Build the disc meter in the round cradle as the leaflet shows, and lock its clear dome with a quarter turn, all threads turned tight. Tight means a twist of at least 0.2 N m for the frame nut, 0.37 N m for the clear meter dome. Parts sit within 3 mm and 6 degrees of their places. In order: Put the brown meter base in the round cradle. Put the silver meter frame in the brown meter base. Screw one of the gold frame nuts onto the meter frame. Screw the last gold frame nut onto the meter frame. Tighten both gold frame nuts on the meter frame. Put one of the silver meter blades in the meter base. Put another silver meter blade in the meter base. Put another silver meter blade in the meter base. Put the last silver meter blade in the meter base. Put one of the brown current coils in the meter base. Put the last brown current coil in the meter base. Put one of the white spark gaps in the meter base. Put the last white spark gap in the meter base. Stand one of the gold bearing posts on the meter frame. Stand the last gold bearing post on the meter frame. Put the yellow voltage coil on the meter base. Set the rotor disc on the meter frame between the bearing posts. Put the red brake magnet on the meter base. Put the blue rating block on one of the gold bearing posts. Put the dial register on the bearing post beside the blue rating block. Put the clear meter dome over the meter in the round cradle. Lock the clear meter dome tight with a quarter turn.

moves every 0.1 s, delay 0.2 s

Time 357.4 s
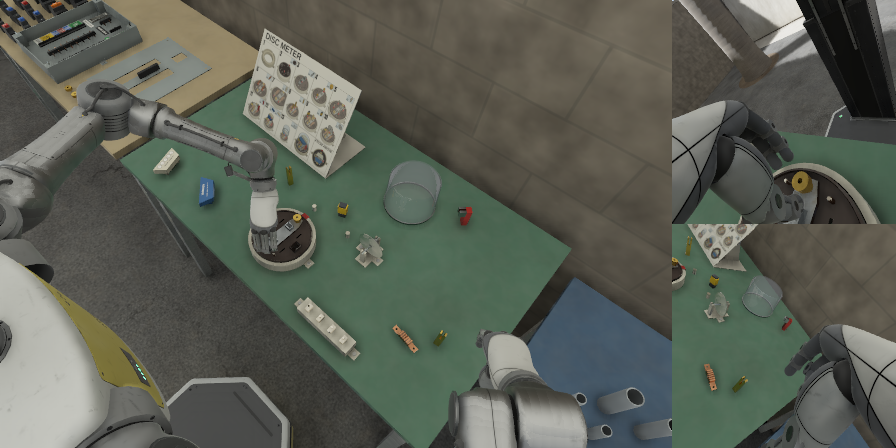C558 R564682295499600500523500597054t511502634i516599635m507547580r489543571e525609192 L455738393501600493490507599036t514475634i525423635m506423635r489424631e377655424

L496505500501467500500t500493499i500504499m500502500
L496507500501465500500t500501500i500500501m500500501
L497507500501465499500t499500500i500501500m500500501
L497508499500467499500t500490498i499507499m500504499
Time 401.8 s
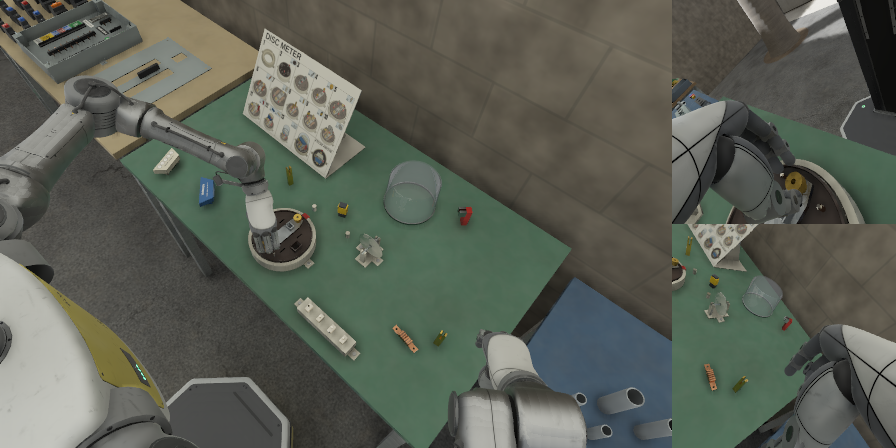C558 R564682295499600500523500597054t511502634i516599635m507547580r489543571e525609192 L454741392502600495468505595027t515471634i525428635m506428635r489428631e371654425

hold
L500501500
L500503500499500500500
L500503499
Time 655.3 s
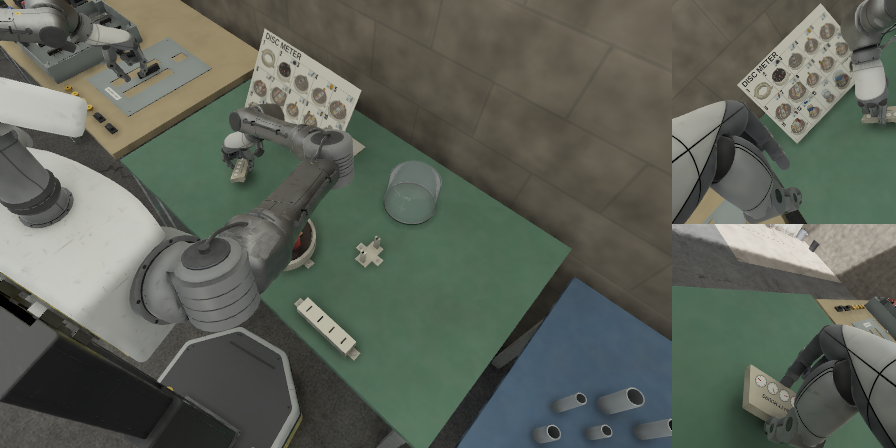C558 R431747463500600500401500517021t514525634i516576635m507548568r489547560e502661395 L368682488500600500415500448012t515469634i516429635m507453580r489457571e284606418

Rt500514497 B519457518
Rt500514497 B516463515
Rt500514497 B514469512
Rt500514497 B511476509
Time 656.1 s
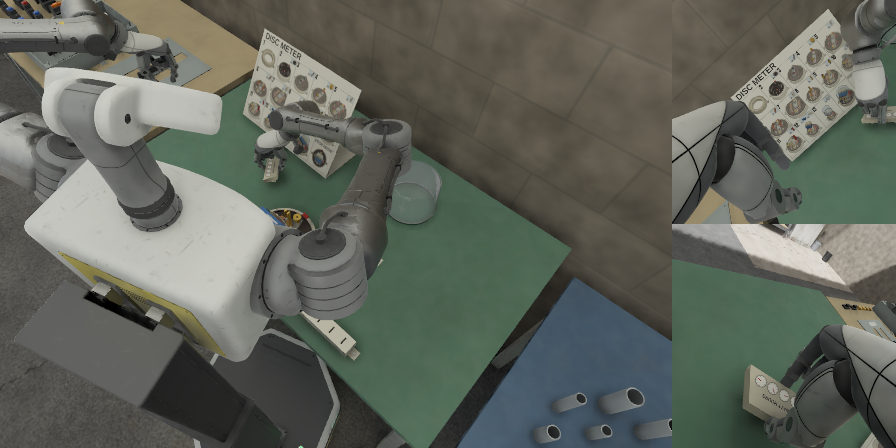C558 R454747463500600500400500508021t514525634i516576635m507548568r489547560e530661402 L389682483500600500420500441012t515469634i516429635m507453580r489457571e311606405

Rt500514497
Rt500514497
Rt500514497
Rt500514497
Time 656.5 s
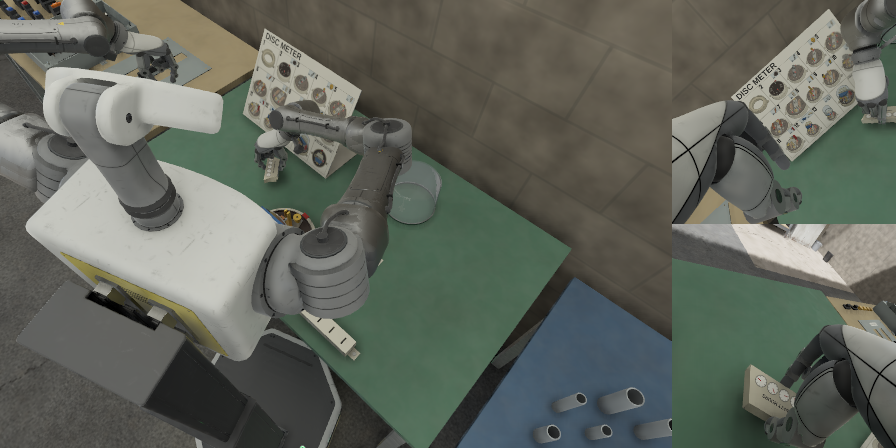C558 R453747463500600500400500507021t514525634i516576635m507548568r489547560e530661403 L388682483500600500420500440012t515469634i516429635m507453580r489457571e311606405

Rt500514497
Rt500514497
Rt500514497
Rt500514497
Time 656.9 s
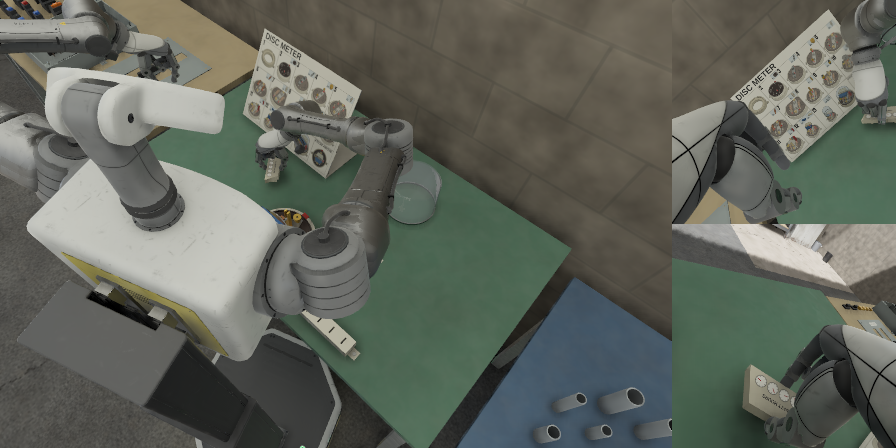C558 R454747463500600500400500507021t514525634i516576635m507548568r489547560e531661403 L389682482500600500420500441012t515469634i516429635m507453580r489457571e311606406

R502495497t500514497
R504487494500498500500t500514497
R506480491500496500500t500514497
R506477487500493500500t500514497
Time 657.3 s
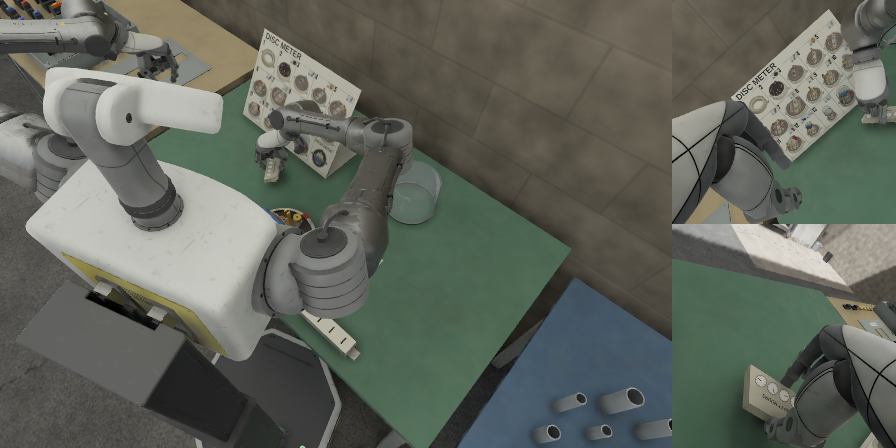C558 R454747463500600500400500507021t514525634i516576635m507548568r489547560e531661403 L389682483500600500420500440012t515469634i516429635m507453580r489457571e311606405

R505476482500490500500t500514497
R506476476500487500500t500514497
R509476471500485500500t500514497e516486496
R510476465500483501500t500514497e518485495
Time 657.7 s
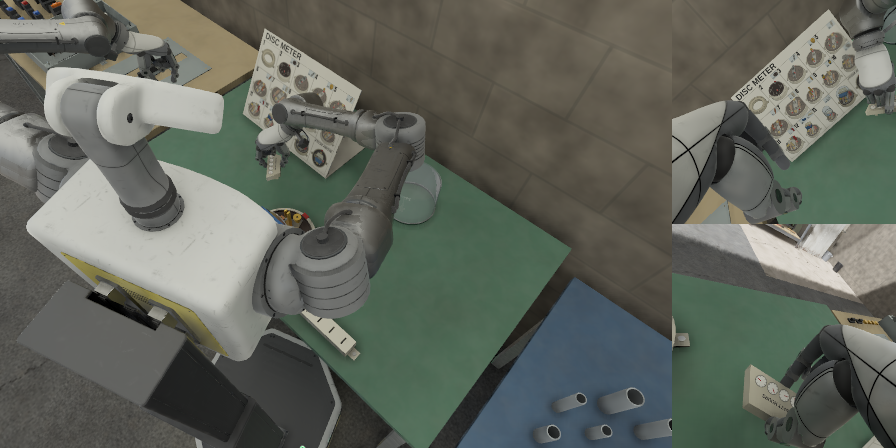C558 R456738458500600500400500497021t514525634i516576635m507548568r489547560e537656402 L389682482500600500420500441012t515469634i516429635m507453580r489457571e311606405

R511477461499482501500t500514497
R512478458499482500500t500514497
R512478457499481500500t500514497
R512480456499480500500t500514497
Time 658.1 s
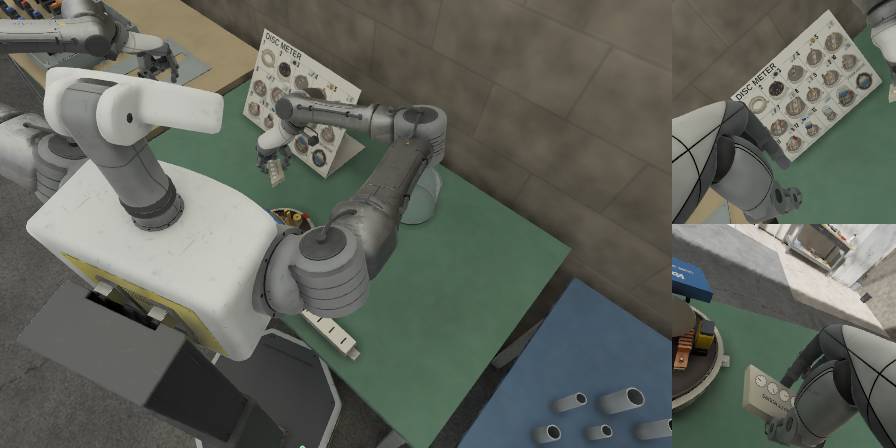C558 R460728444499600501404499474021t514525634i516576635m507548568r489547560e546649399 L389682482500600500420500440012t515469634i516429635m507453580r489457571e311606405

R512481456499480500500t500514497e514488493
R513483456498481500500t499514497e512487494
R512487459498483500500t499514497
R510492464499486500500t499514497
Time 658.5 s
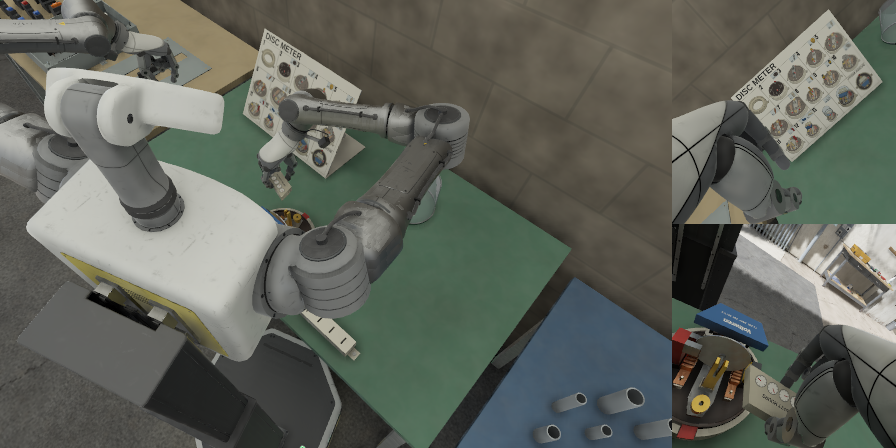C558 R465720426499600501415499448021t514525634i516576635m507548568r489547560e554644395 L389682482500600500420500440012t515469634i516429635m507453580r489457571e311606405

R508497471499490500500t499514497
R506503480t499514497
R503506488499498500500t499514497
R502504494t499514497
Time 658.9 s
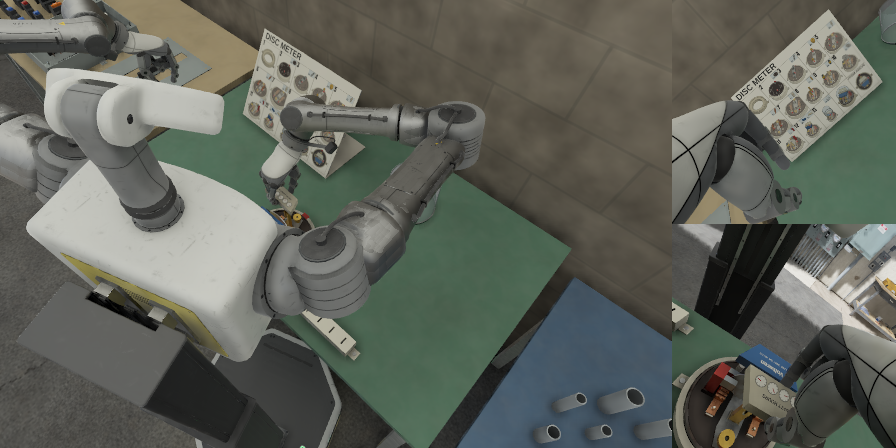C558 R469716411499600500428499431021t514525634i516576635m507548568r489547560e559641392 L389682482500600500420500440012t515469634i516429635m507453580r489457571e311606405

Rt499514497
Rt499514497
Rt499514497
Rt499514497
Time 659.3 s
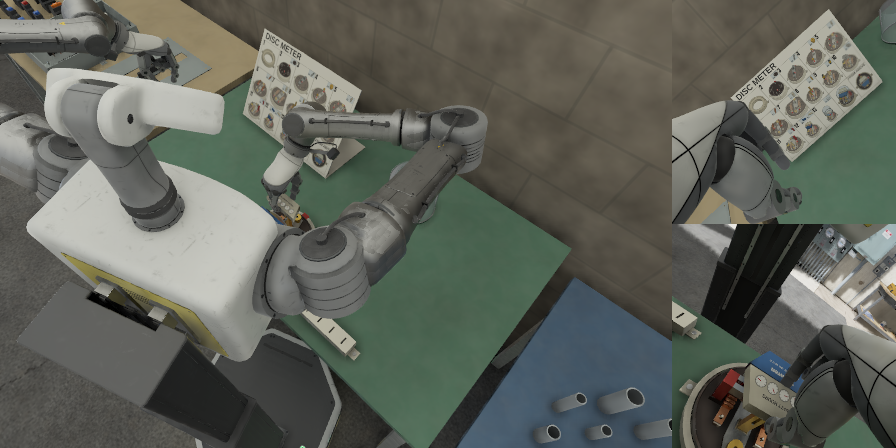C558 R470718409499600499429498430021t514525634i516576635m507548568r489547560e560643391 L389682483500600500420500440012t515469634i516429635m507453580r489457571e311606406

R500501499499499499500t499514497
R501503500t499514497
R501504500t499514497
R501504499t499514496
R500504498t499514496
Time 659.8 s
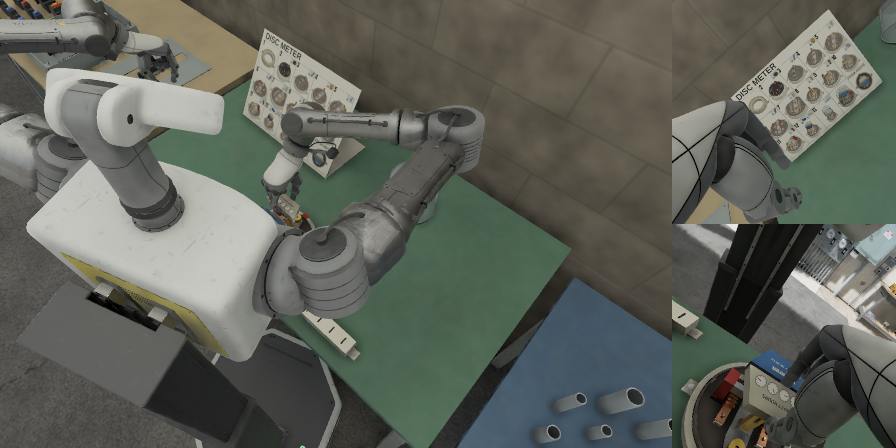C558 R470719409500600498429498429021t514525634i516576635m507548568r489547560e559643391 L389682482500600500420500440012t515469634i516429635m507453580r489457571e311606405

R500503498t499514497
R501503498t499514497i502486497
R501504499t499514497
R500504499t499514497
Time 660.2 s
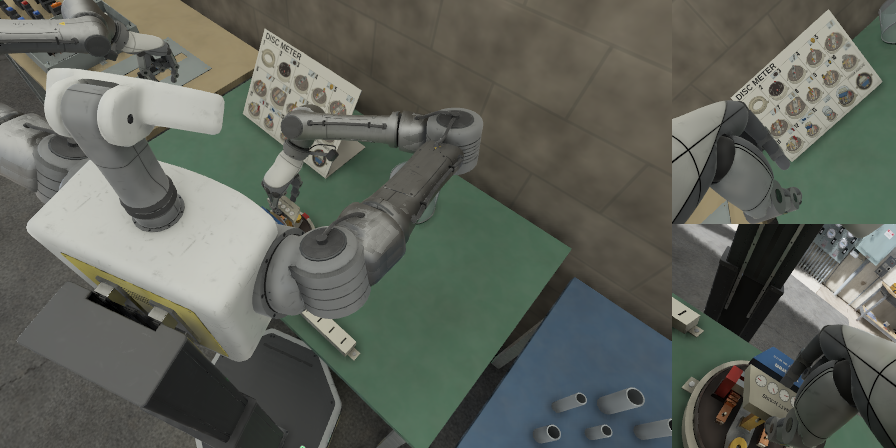C558 R470721409500600498429498429021t514525634i516576635m507548568r489547560e559645392 L389682482500600500420500440012t515469634i516429635m507453580r489457571e311606405

R500503498t499514497
Rt499514497
Rt499514497
Rt499514497
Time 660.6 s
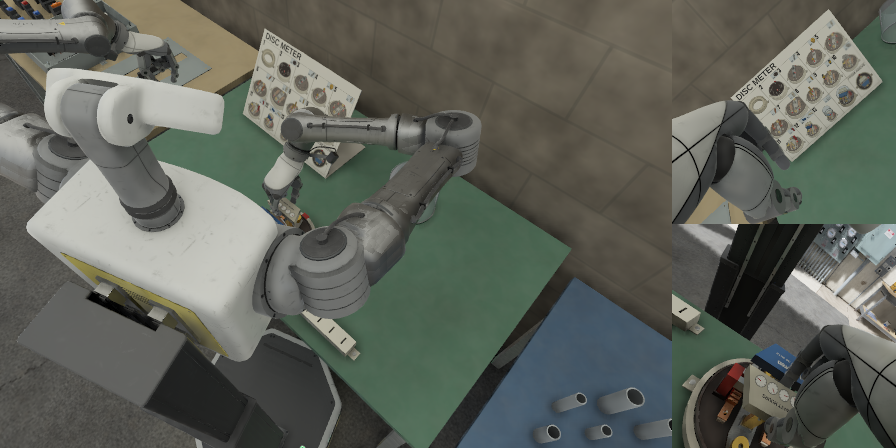C558 R470723409500600498429498429021t514525634i516576635m507548568r489547560e559646391 L389682483500600500420500440012t515469634i516429635m507453580r489457571e311606405

Rt499514497
Rt499509498i501492498
Rt500501500i500499500
Rt500499500i500501500
hold
Rt500499500i500501500
Ri500501500
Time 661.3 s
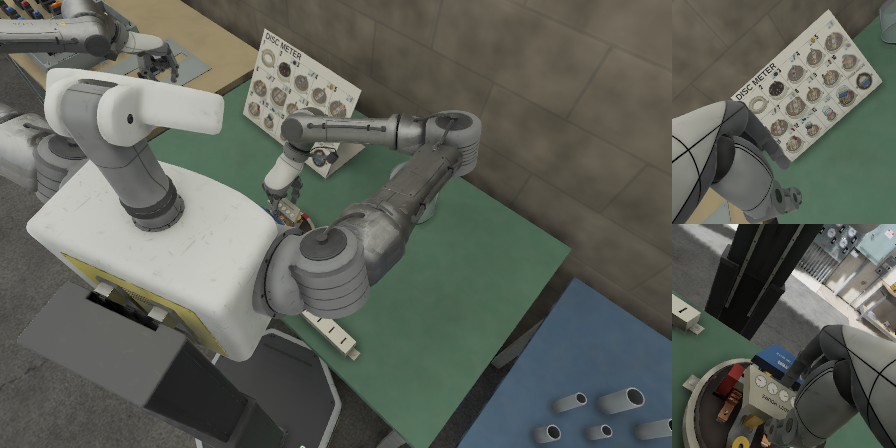C558 R470723409500600498429498429023t514524634i516578635m507548568r489547560e559646391 L389682482500600500420500440012t515469634i516429635m507453580r489457571e311606405

Rt499497500i500504500
R501500499
hold
Ri500503500
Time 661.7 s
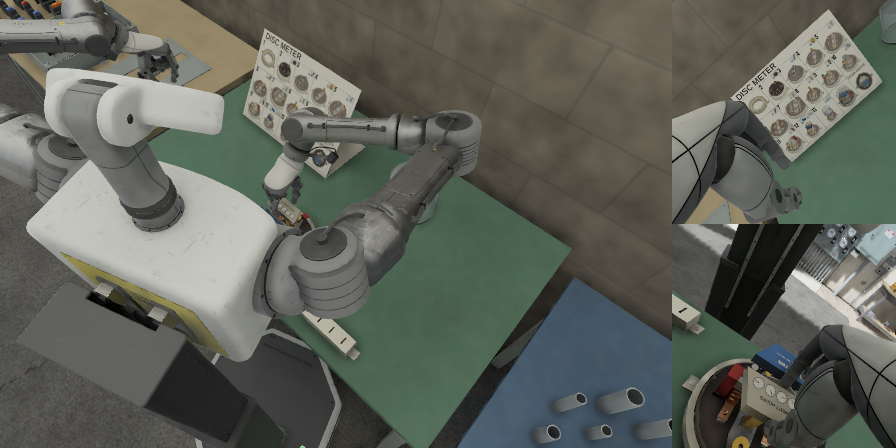C558 R470723409500600498429498429026t514522634i516579635m507548568r489547560e559646391 L389682482500600500420500440012t515469634i516429635m507453580r489457571e311606405

R500497498
R500490498
R500486498i500502500e500488502
Rt500499500i500499500m500499505r500498505e499492502
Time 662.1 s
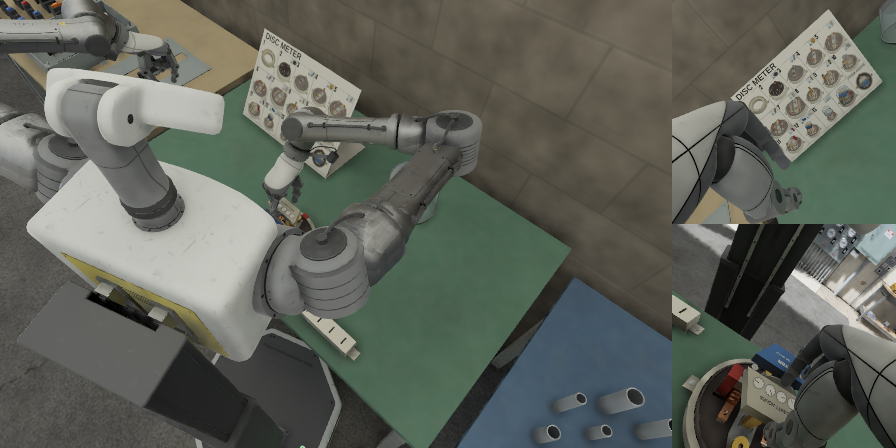C558 R470722409500600498429498429028t514521634i516582635m507548568r489547560e559646391 L389682482500600500420500440012t515469634i516429635m507453580r489457571e311606405

R501497499i500499500m500498508r500497507
Rm500498508r500497507
Rm500500507r500499506
R503498498t501502500i500498500m500501505r500499505 L505500497t500498500i500503500
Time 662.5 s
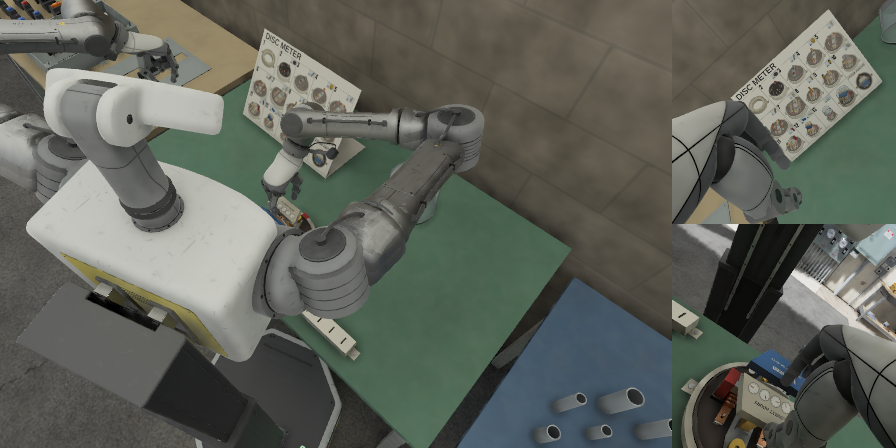C558 R470719409500600498429498429028t514520634i516582635m507547574r489544566e559643392 L389682482500600500420500440012t515469634i516429635m507453580r489457571e311606405

R511494496500501500500t501504500i500496500r500500503 L514504495t500496500i500505500
R522492495500502500500 L524509492501502500500i500505500
R535493493500505501500t501504500i500496500 L536514489501505499500t500496500i500505500
R545495492499508501500t501503500i500496500 L544518488501507499500t501497500i501505500
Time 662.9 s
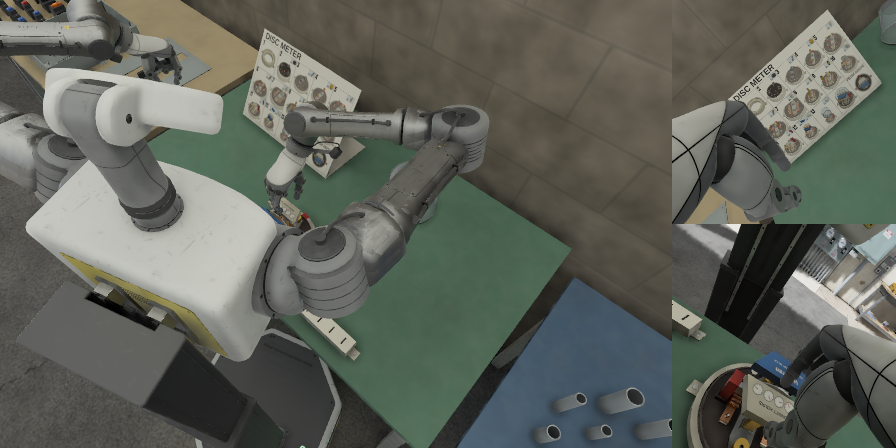C558 R473717408500600498429498430025t514522634i516579635m507547580r489543571e561642390 L392683482500600500420500441008t516467634i517432636m507453580r489457571e312607407

R551496491499511501500t501503500i500496500e534491463 L549520486501509499500t501497500i501505500
R553497490499512501500t501503500i500496500e534491458 L549521486501511498500t501497500i501506500
R553498490499513501500t501503500i500496500e531492456 L549521486501511498500t500497500i500505500
R552499491499513501500t501503500i500496500e527494456 L549521486501511498500t500497501i500506500
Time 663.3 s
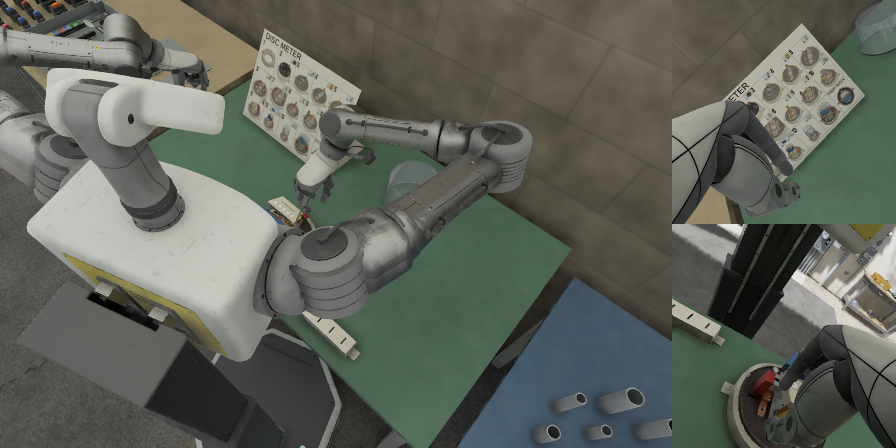C558 R493715405498600498420497440019t515526634i517575635m507547580r489543571e575639377 L411692477501600501413501450001t516463634i518438636m507453580r489457571e316613417

R552499494499513502500t501503500i500496500e523492458 L549521485501511498500t500497500
R553499496499513502500t501503500i500496500 L549520486501511497500t501496500e530529531
R554499499499513501500t501503500i500496500 L549520487501511497500t501495500e532526530
R554499502499513501500t501503500i500496500 L549520487501511498500t501495500
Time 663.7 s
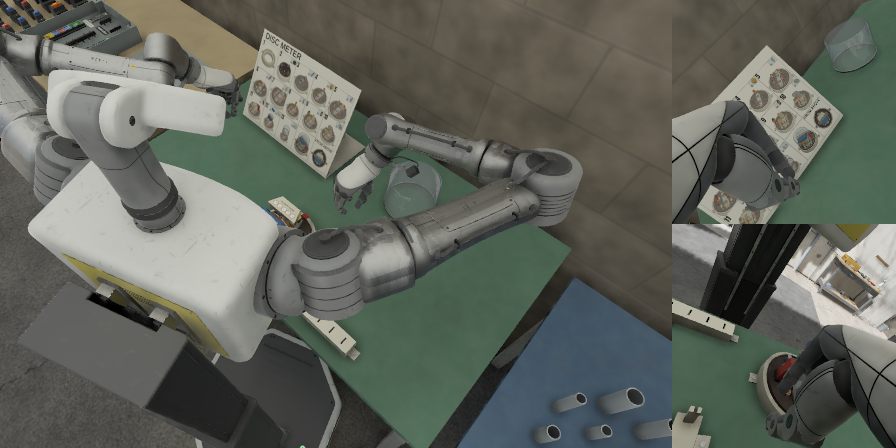C558 R515715403494600497410493457013t515530634i517570635m507547580r489543571e588635357 L433701471504600501406504466000t517459635i518444636m506453580r489457571e326625431

R553499504499513501500t500503500i500496500 L549522486501511498500t500497499i501504499
R552498507499513501500t500503500i500496500 L549521486501511497500t500495498i501506498m500500498r500499498
R551499510500513501500t500503500i500496500 L549521486501511497500m500500497r500500497
R550499513500513501500t500503500i500496500 L549521487501511497500m500500496r500500497
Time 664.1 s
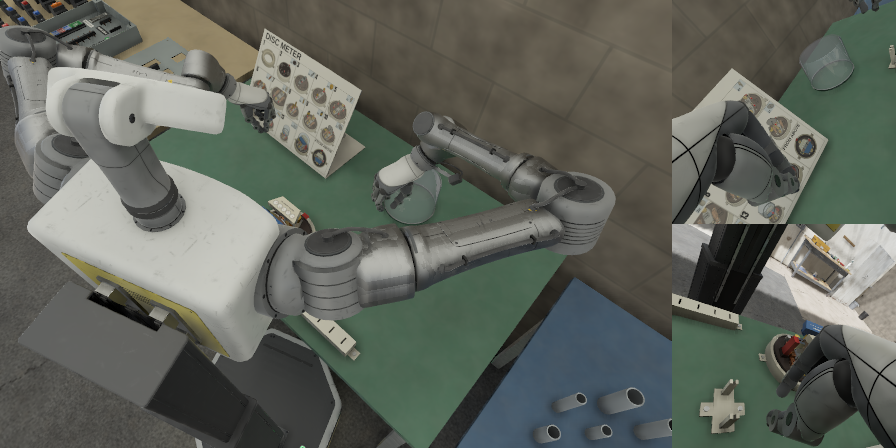C558 R539715404491600497403491476007t516533634i517565635m507547580r489543571e593632342 L454711466507600501402507482000t517457635i518444636m506453580r489457571e340636443

R549499515500513501500t501503500i501495500 L548520487500511498500m500500497r500500497
R547499517500513501500t501503500i501495500e500504503 L548520487500511498500m500500497r500499498
R542501516500511501500t501503500i501495500e498506508 L548520487501511497500r500499498
R537504515500510501500t500503501i500496500e497508512 L548520487501511497500t501496499
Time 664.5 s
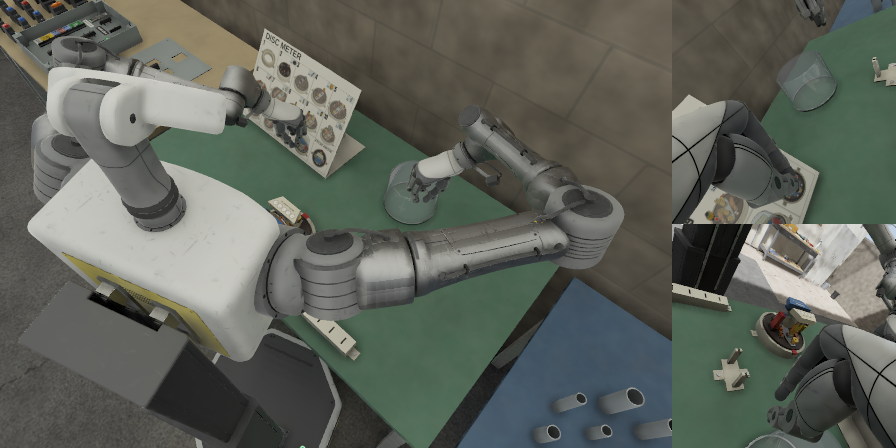C558 R560715410488599499401488495001t516537634i517560636m507547580r489543571e595633336 L476720461510599500401510499000t517457634i518444636m506453576r489456567e359647451

R533509514500510501500t500503501 L547520487500511497500e553508508
R531513512500510500500t501504500 L547521487500511497500e557504506
R527518511501509500500t501506500 L547521488500511498500i501504499e559504502
R523523509501509500500t501504499i501496499 L546522488500510498500m500500499e559506498
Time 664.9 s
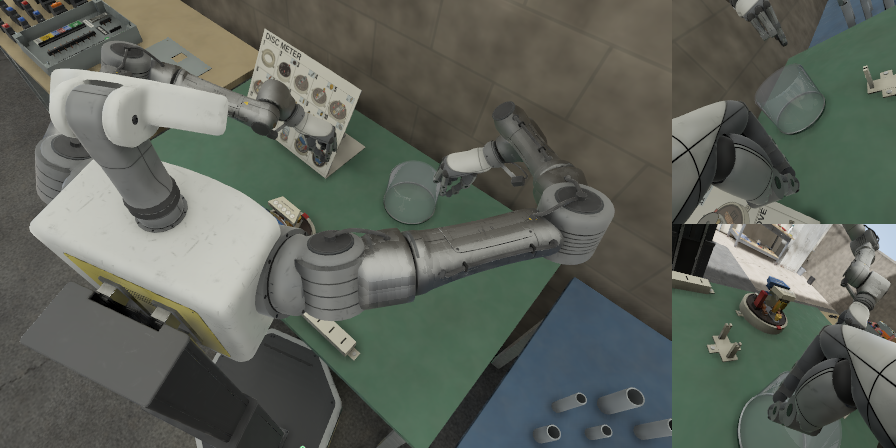C558 R577718417485599501402485511000t517540635i518556636m507547580r489543571e594636340 L497729455514599497402514515000t517457635i518445636m507453574r489455565e380653456

R519526508501509500500t501508497i502491497m500500498r500500498 L544522488500510498500t501497498e556512493
R515530506501509500500t501505498i501494498m500500496r500500497 L540522489500509498500
R511533505501509500500r500500497 L533520490500506498500
R508535503500508500500m500500497r500500497 L523519492500503499500
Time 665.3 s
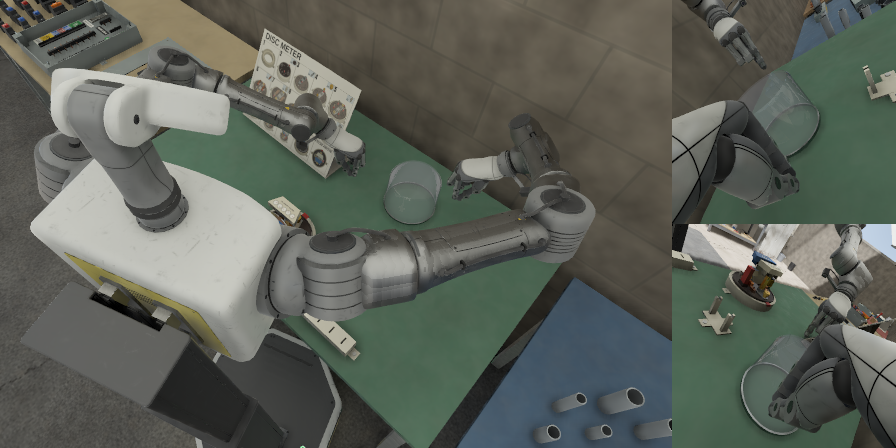C558 R587728422484599504404484524000t517543634i519555635m507547579r489544570e592644344 L518740450515599494406516531000t517457634i518445636m507453573r489455565e405656455

R504533502500506500500m500500497r500500497 L514517495501501499500
R501529501501504500500t501504499i501496499r500501498 L507512498
R499522500501502499500 L501506498
R499514499r500501499e492511512
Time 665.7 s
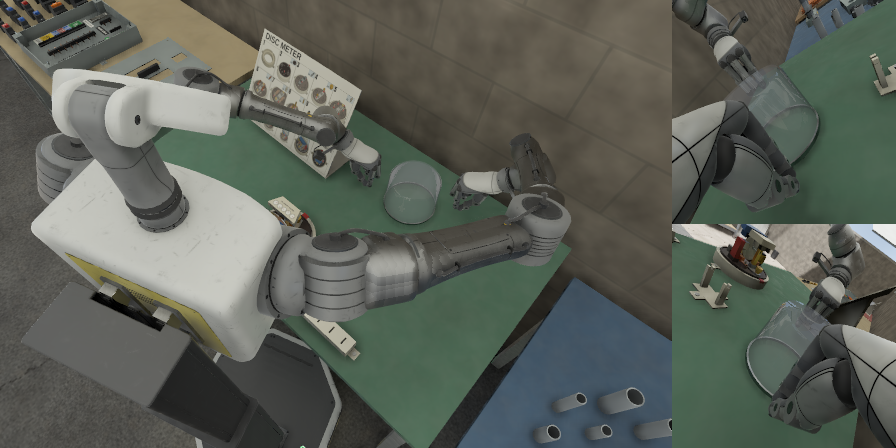C558 R591744423483598505408482534000t517543634i518555635m507547575r489544566e588655348 L528748448516598494408517535000t517458634i518445636m507453573r489455565e417666449

R498505499e494505510
R498500499e496503507
hold
Ri500497499
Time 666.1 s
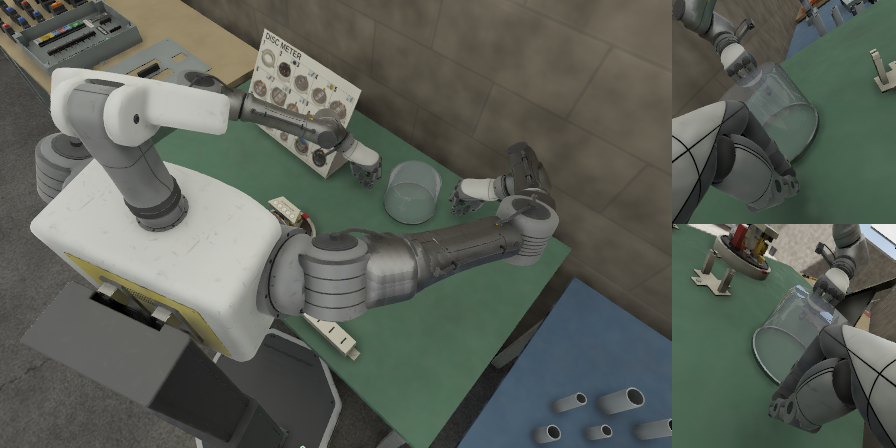C558 R591749423484598506408483535000t517542635i519555636m507547574r489545565e586659351 L528749447516598494408518535000t517458634i518445636m507453573r489455565e418667448

Li501503499
Rt501504498
R497497500 L497498500i500502499
R496497500t501503498 Lt501496499
Rt501504499
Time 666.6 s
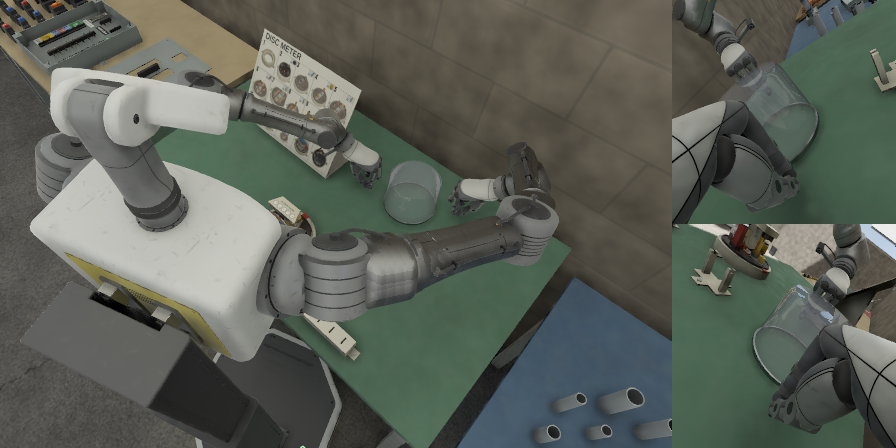C558 R591749423484599506408483535000t517542634i518554635m507547574r489545565e586659351 L528749447516598494408517535000t517459634i519446635m507453573r489455565e418667448

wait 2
Lt501496498i501499500
hold
Rt501504498i501499499 Li500499500
R495498500 L500499498
R492499501t501503499 L504499496
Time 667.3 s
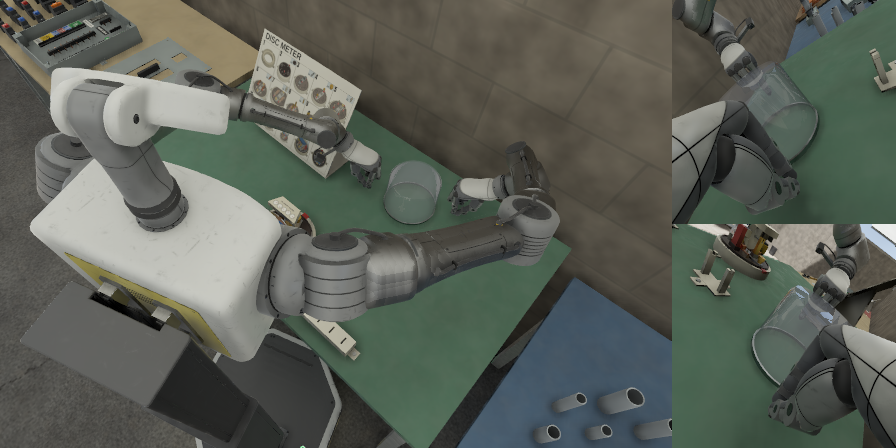C558 R591749424484599506408483535000t517541634i518554635m507547574r489545565e586659351 L528749448516598494408517535000t517460634i520447635m507453573r489455565e418667449

R490499502t501504499 L507498495500501500500i500499500
R489498502 L508498495t501496499
R491498502500501500500i500501500 L506499496
R492498502 L505498496
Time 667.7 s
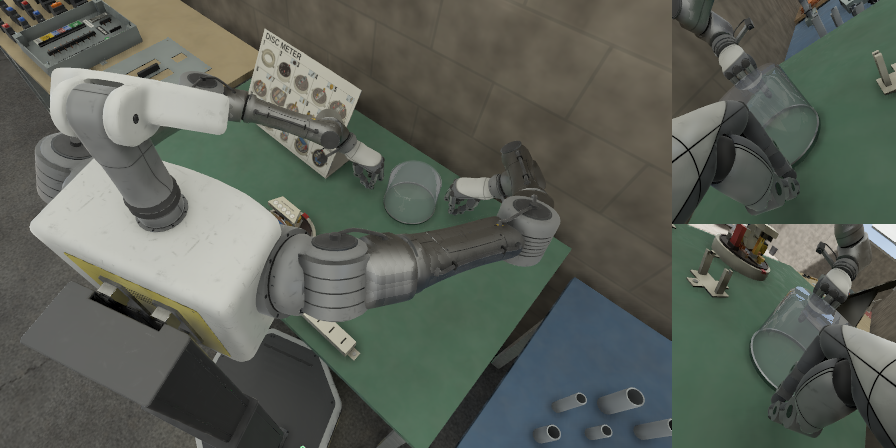C558 R588749425484599506408483535000t517540634i519552635m507547574r489545565e587659350 L530749447516598494408517536000t517460634i519447635m507453573r489455565e420667448

R493498501 L504498497
R493498501 L503498497t501496499
R494499501 L502499497i500498500
R494499501t501504498 L503499497
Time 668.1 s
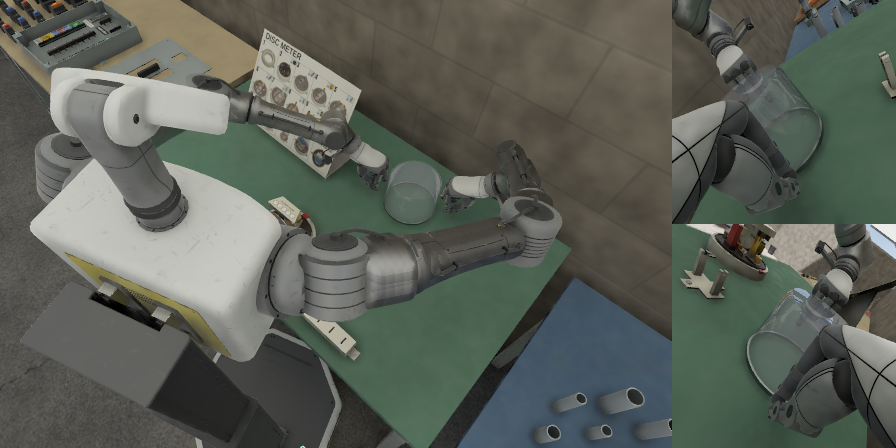C558 R585749426484599506408483535000t517540634i519552635m507547574r489545565e587659350 L533749446516598494408517536000t517460634i519447635m507453573r489455565e423668447

R492499501 L504499497
R491499502i500502500 L505499496i500498500e510499496
L504499495i500498500
R493498502i500502500 L503498495t501497499i500498500
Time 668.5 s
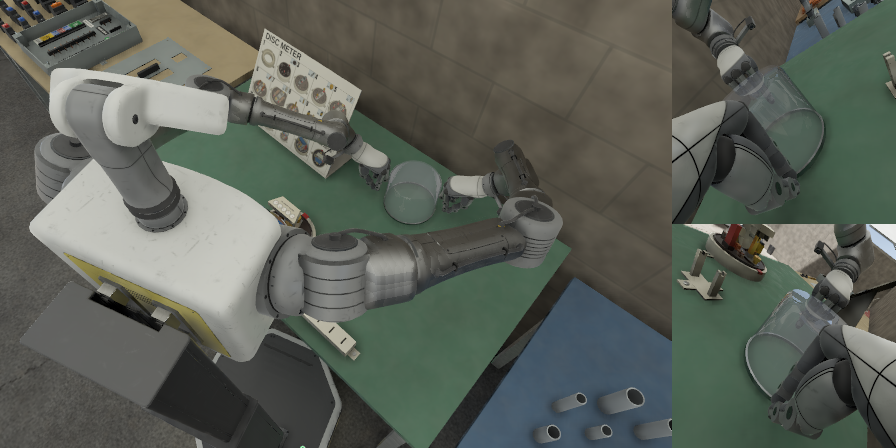C558 R584749426484598506408483536000t517540634i519552635m507545571r489545565e587659349 L534749445517598494408518535000t517460634i519447635m507455571r489455565e424668446

R493496502i500502500 L502496496i500498500
R493493502i500502500 L502493496i500498500
R493489502t501504499i500502500 L502488496i500498500
R493486501i500502500e501491505 L502485495i500498500
